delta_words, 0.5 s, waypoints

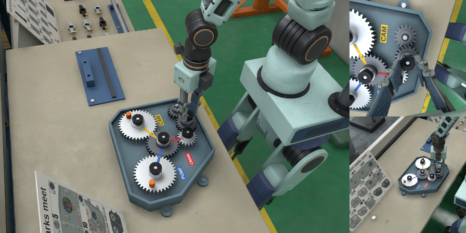R 90 726 652, 0 100 1, 71 0 70, 31. Base. Camera 828, 5 75 65, 100 -7 0

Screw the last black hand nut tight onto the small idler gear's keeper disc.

R tipaway 0 close 13
